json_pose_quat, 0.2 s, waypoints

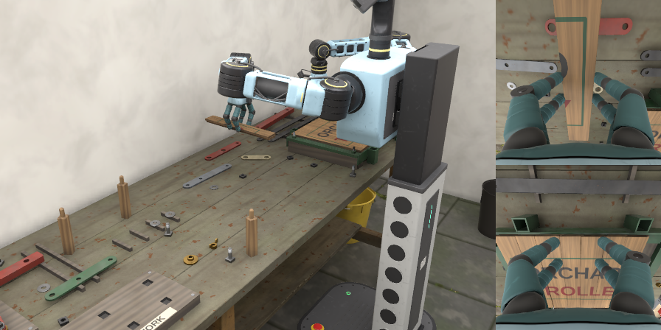R 398 -262 946, 0 0 -100, 2 -100 0, 53, tips 19 -34 131, 19 35 131, -19 34 131, -19 -33 131. L 508 92 952, 2 4 -100, -1 -100 -4, 39, tips 19 27 130, 19 -28 131, -19 -28 131, -19 28 131. Base. Camera -551 1423 1593, 55 -72 -42, -80 -60 -1
{"right": {"position": [0.398, -0.262, 0.946], "rotation": [0.000, 1.000, 0.010, 0.000], "gripper": 0.053, "thumb": [0.019, -0.034, 0.131], "index": [0.019, 0.035, 0.131], "middle": [-0.019, 0.034, 0.131], "ring": [-0.019, -0.033, 0.131]}, "left": {"position": [0.508, 0.092, 0.952], "rotation": [0.018, -1.000, 0.006, -0.011], "gripper": 0.039, "thumb": [0.019, 0.027, 0.130], "index": [0.019, -0.028, 0.131], "middle": [-0.019, -0.028, 0.131], "ring": [-0.019, 0.028, 0.131]}, "base": [0.000, 0.000, 0.000]}

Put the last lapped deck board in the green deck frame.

{"right": {"position": [0.398, -0.263, 0.946], "gripper": 0.052, "index": [0.019, 0.034, 0.130]}, "left": {"position": [0.508, 0.034, 0.952], "rotation": [0.014, -1.000, 0.004, -0.014], "gripper": 0.024, "thumb": [0.019, 0.012, 0.126], "index": [0.019, -0.004, 0.123], "middle": [-0.019, -0.004, 0.123], "ring": [-0.019, 0.005, 0.124]}}
